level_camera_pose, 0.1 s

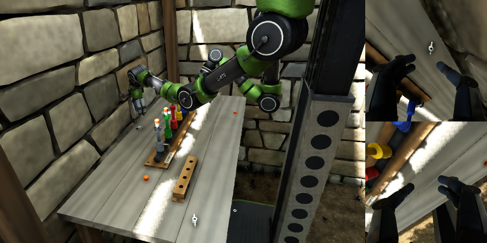R 88 524 1130, -1 100 0, 83 0 55, 48, tips 0 -33 145, 12 32 146, -12 32 146. L -260 562 1115, 1 100 -1, -53 2 84, 42, tips 0 30 145, 12 -29 146, -12 -29 147. Base. Camera 1476, -2 50 87, 100 5 0
R522631532499600500583500555048t500500500i500500500m500500500 L435641529501600499447502584042t500500500i500500500m500500500 B500500500

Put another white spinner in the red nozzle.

Rt500501500m500501500 L432649531500600499445501584042i500501500
